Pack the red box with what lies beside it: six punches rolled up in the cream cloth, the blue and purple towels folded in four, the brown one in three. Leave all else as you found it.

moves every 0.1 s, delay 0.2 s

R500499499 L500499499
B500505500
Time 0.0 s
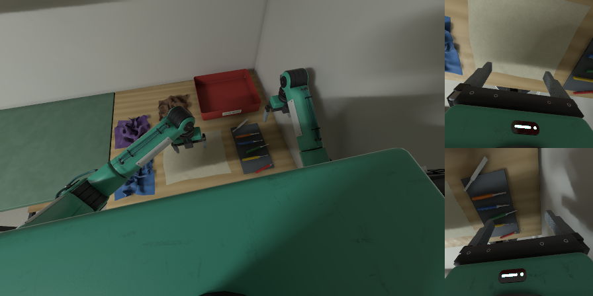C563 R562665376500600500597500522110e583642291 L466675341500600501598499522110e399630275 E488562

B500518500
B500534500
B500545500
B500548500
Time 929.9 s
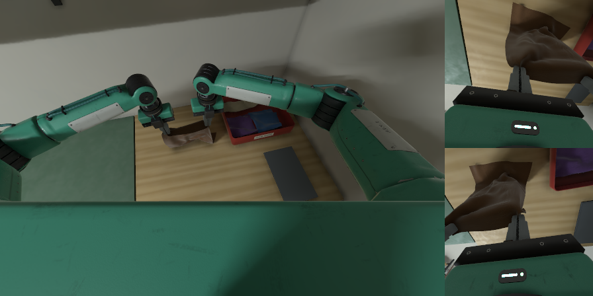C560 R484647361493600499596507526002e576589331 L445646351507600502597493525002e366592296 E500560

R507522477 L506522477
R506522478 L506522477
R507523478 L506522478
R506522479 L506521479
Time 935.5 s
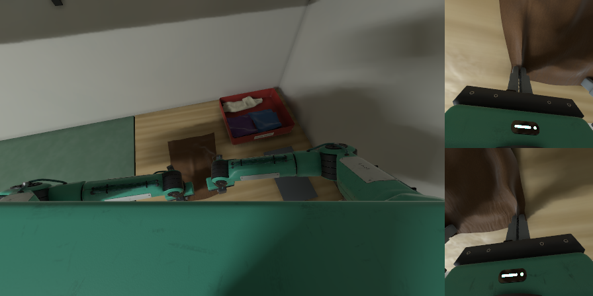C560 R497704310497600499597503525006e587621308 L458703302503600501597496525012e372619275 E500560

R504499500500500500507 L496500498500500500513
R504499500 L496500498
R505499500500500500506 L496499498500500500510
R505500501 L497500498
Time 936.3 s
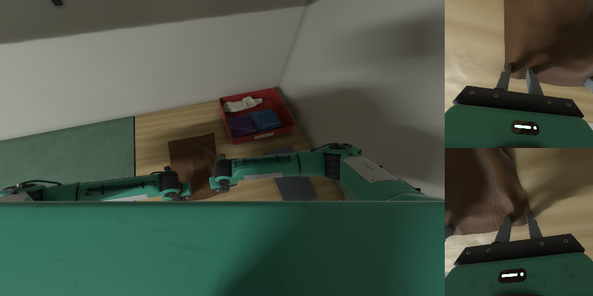C560 R500704311497600499597503524033e590621308 L455703301503600501597496525033e369617274 E500560

R504500500 L496500498
R503499500
hold
hold
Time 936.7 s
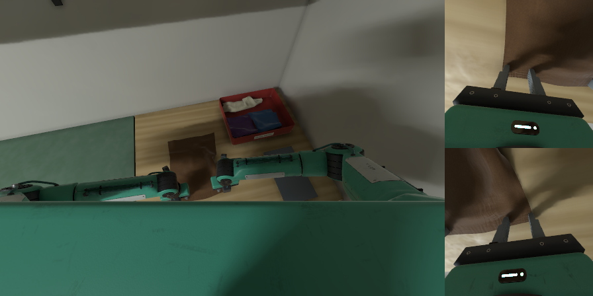C560 R501704312497600499597503524040e592620308 L454703300503600501597496525040e368617273 E500560

hold
hold
hold
R500500499
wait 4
R500496500 L500496499
R500492500500499500500e500495505 L500493499500501500500
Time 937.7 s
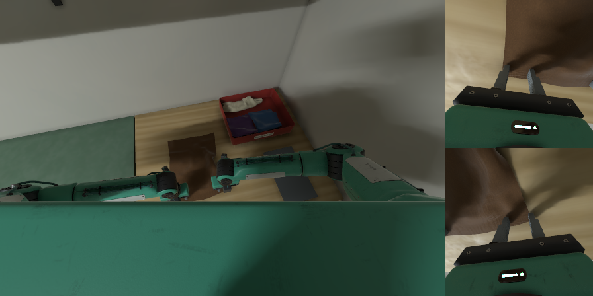C560 R502704312497600499597503524040e592620308 L453703300503600501597497525040e368616273 E500560

R500490500501496500500e500492507 L501490500500504500500
R500489500501493500500 L501490500500507500503
R501489501500489500500 L500489501501511500500
R501489502500486500503 L500489502501514500500
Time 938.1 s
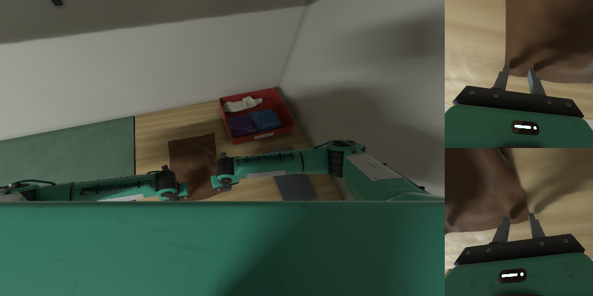C560 R501701312497600500596503528040e592618309 L453700300503600501598497521040e367616274 E500560

R500489503501484501500 L499489503501516500500e497490511
R500489504501483501500 L499489504501517500500
R500490505500483500500 L498489505501517500500
R500490507500482500500 L498489505500517500500
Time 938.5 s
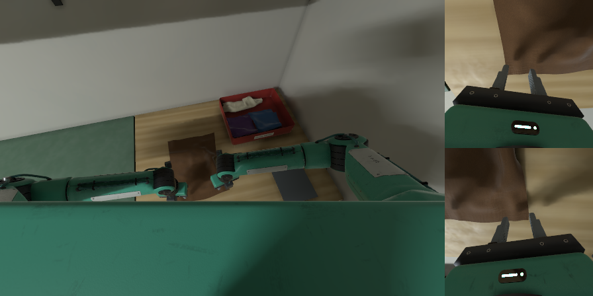C560 R501696313496600500588504548043e592614313 L453696302504600502600496500043e366612276 E500560

R500490508501482500500 L498490507500518500500
R500491509501482500500e497484512 L497491508501519500503
R499492509501481500500e496484512 L496492509501519500500
R499493510501481501503e496486510 L496493509501518501500
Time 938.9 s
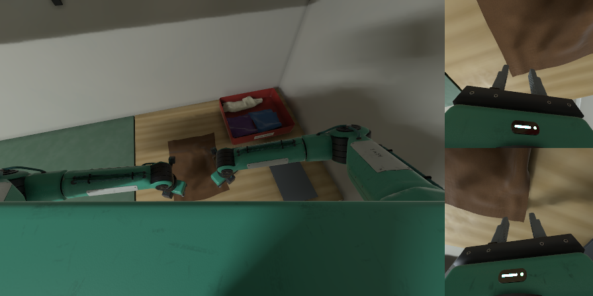C560 R501693316496600499575503567043e592609317 L452692304504600501597496477043e365608280 E500560

R500494511500482500500e497487509 L497494510501518501500
R501495512501482500500e496487509 L497494510501519500500
R500496512501482500500 L496496510500518500500
R499497512501482501500 L496497510500518500500
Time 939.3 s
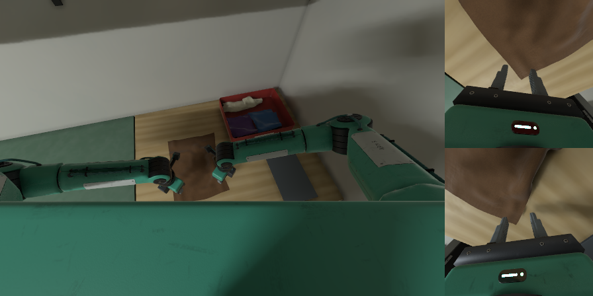C560 R501690322496600499550503586046e590603321 L450689309504600502586498448046e364603283 E500560

R499498511500482501500 L496497511501518500500
R500498511501482500503 L496497511501518500503
R500498511501482500500 L496498510501518500500
R500499511501483500500 L496499509501517500500e501491509
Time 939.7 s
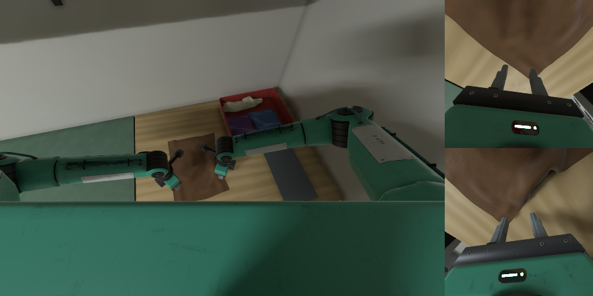C560 R500689327495600499525502597047e589599324 L448688314504600502568498427046e363600286 E500560

R500499511501484500500 L496499509501516500500
R500499510500484501500 L496499510501515500500
R500499509500485501500 L496499509500515500500
R500500509501486500500 L497499508500514500500
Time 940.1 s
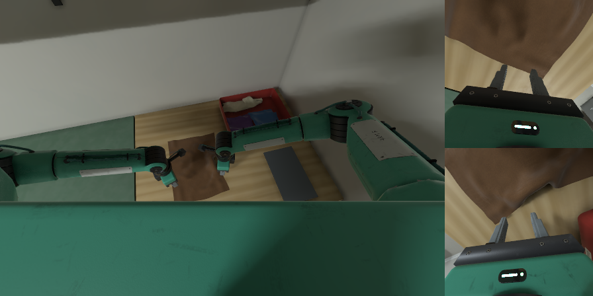C560 R500689332496600499500501600049e587595326 L446688318505600502548499412049e363596289 E500560

R500500508501487500500e494493505 L498500507501514500500
R500500507501488500500 L498500506501512501500
R501499504500492500500 L498499504501507501500
R501499501 L500499501
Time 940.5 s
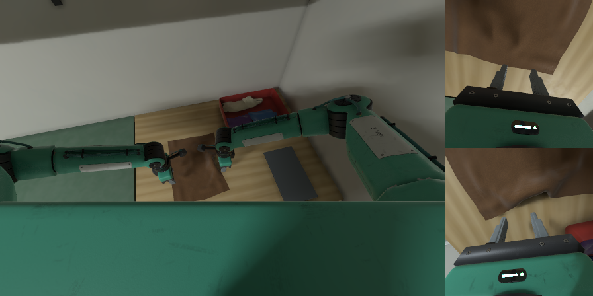C560 R499689336495600499480500598049e585592328 L444688322505600501529500404049e363593290 E500560

hold
L501499499500500500500
hold
hold
R496501498 L501504499
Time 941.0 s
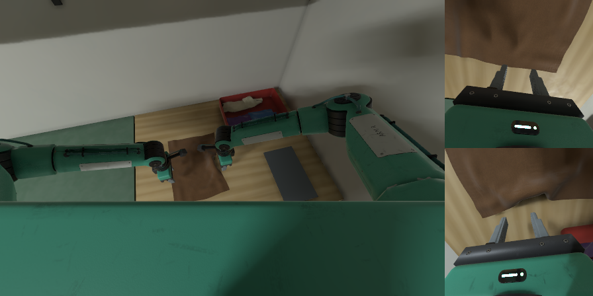C560 R499689337495600498475500597049e584591329 L444688323505600502525500403049e363593291 E500560

R491504496 L501508498
R488507495501500500500 L501512497
R487509495501500499497 L501513498500500501497
R489513495 L501514498
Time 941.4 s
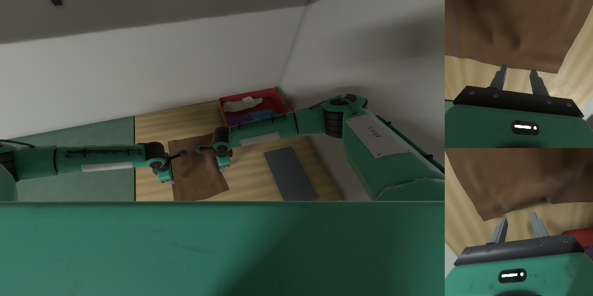C560 R497690336495600498475501597049e582592329 L444690322505600502525500403049e363594291 E500560

R491515496 L500514498
R495514497 L500513498500500501500
R498511498 L501509498
R500507498 L502504498
